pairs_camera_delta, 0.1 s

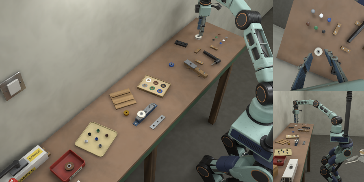R 392 -379 1878, 1 68 74, 2 74 -68, 53. Base. Camera 1186, 0 -68 -73

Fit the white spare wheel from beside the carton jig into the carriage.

position x=-1 y=+1 z=+1 rotation rx=+0.6 ry=+14.0 rz=+15.4 grip=+5 | base forward=+0 left=+0 turn_left=+0.0
